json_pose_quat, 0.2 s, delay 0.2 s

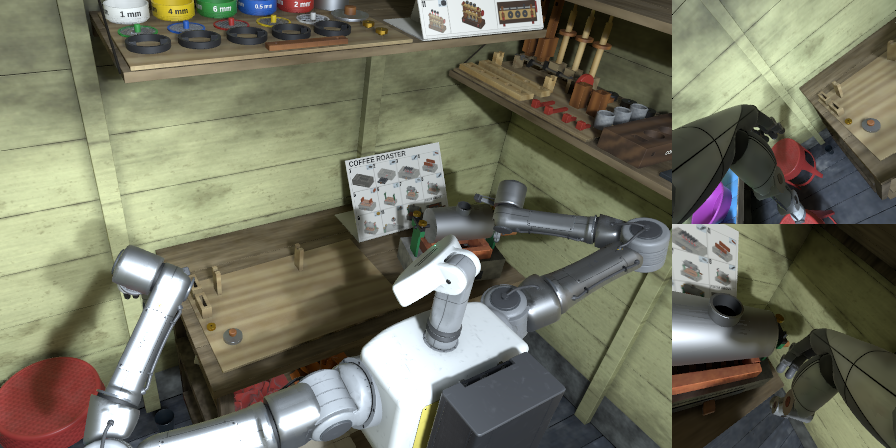R 445 -584 239, 1 -1 -100, 50 -87 2, 36, tips 14 24 134, 26 77 135, 7 77 135, -11 43 71. L 483 469 322, 0 0 -100, -100 0 0, 104, tips 9 10 133, 25 -112 135, 7 -113 135, -11 -113 131. Base. Camera -462 582 1202, 69 -43 -58, -49 -87 7
{"right": {"position": [0.445, -0.584, 0.239], "rotation": [0.008, 0.966, 0.257, 0.005], "gripper": 0.036, "thumb": [0.014, 0.024, 0.134], "index": [0.026, 0.077, 0.135], "middle": [0.007, 0.077, 0.135], "ring": [-0.011, 0.043, 0.071]}, "left": {"position": [0.483, 0.469, 0.322], "rotation": [0.001, 0.707, -0.707, -0.001], "gripper": 0.104, "thumb": [0.009, 0.010, 0.133], "index": [0.025, -0.112, 0.135], "middle": [0.007, -0.113, 0.135], "ring": [-0.011, -0.113, 0.131]}, "base": [0.000, 0.000, 0.000]}

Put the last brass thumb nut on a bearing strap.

{"right": {"position": [0.477, -0.473, 0.217], "rotation": [0.001, 0.930, 0.368, 0.000], "index": [0.026, 0.076, 0.135]}, "left": {"position": [0.483, 0.469, 0.321]}, "base": [0.000, 0.000, -0.001]}
